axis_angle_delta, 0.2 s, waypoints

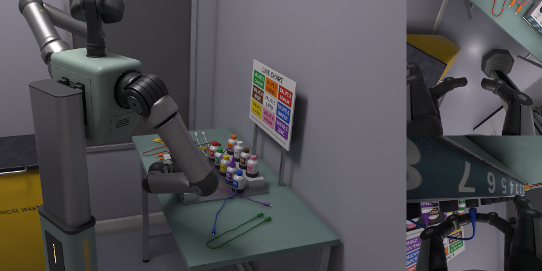R 451 -28 82, 89 27 -37, -29 96 0, 6, tips 0 -14 130, 23 78 145, 0 10 132, -23 77 145. L 355 430 316, 0 0 -100, 0 -100 0, 23, tips 0 21 129, 23 -100 131, 0 -19 131, -23 -100 131. Base. Camera -818 -1281 993, 69 62 -39, 68 -73 3

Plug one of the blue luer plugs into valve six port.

right position: -0.4 -0.1 -0.9; rotation: -0.54 0.84 -0.01 1.0; gripper: 0.0; thumb: 0.0 1.6 -1.1; index: 0.0 -0.1 0.0; middle: 0.0 -2.6 -2.1; ring: 0.0 0.1 0.0
left position: 0.0 0.0 0.0; rotation: 0.76 -0.65 0.04 0.1; gripper: 2.3; thumb: 0.0 0.0 0.0; index: 0.0 -0.3 -0.3; middle: 0.0 0.0 0.0; ring: 0.0 -0.3 -0.3
base: 0.0 0.0 0.0
